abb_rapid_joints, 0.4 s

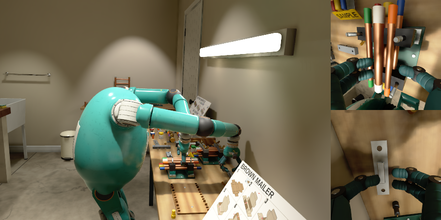R joints 86 33 -79 54 89 -77 -127, 590 -148 28, -1 0 -100, -97 26 1, 19, tips 0 -18 129, 12 18 131, -12 18 131. L joints 112 0 -95 78 -79 96 0, 325 -84 95, 7 47 -88, -14 -87 -48, 43, tips 0 31 130, 12 -29 131, -12 -29 131. Torso joints 476. Base. Camera -98 -1307 607, 25 95 -19, 97 -25 3
T_ROB_R: MoveAbsJ [85.5,33.5,-79.4,54.1,89.2,-77.2,-127.4], vmax, fine, tool0;
T_ROB_R: g_MoveTo 18.9;
T_ROB_R: Set_thumb [0.0,-18.4,129.3];
T_ROB_R: Set_index [11.5,17.7,130.8];
T_ROB_R: Set_middle [-11.5,17.6,130.7];
T_ROB_L: MoveAbsJ [111.7,-0.4,-95.1,78.5,-79.4,95.7,-0.4], vmax, fine, tool0;
T_ROB_L: g_MoveTo 42.6;
T_ROB_L: Set_thumb [0.0,30.9,130.0];
T_ROB_L: Set_index [11.5,-29.0,131.2];
T_ROB_L: Set_middle [-11.5,-28.7,131.0];
Set_torso [476.0];
Set_base [0.0,0.0,0.0];

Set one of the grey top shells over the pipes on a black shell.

T_ROB_R: MoveAbsJ [85.5,33.7,-79.5,54.4,89.0,-77.0,-127.2], vmax, fine, tool0;
T_ROB_R: Set_thumb [0.0,-18.3,129.3];
T_ROB_R: Set_index [11.5,17.8,130.7];
T_ROB_R: Set_middle [-11.5,17.7,130.6];
T_ROB_L: MoveAbsJ [111.1,17.0,-90.8,99.5,-80.9,92.9,-17.2], vmax, fine, tool0;
T_ROB_L: g_MoveTo 46.0;
T_ROB_L: Set_thumb [0.0,31.6,130.0];
T_ROB_L: Set_index [11.5,-31.1,130.3];
T_ROB_L: Set_middle [-11.5,-30.7,130.9];
Set_base [-0.1,-0.1,0.0];
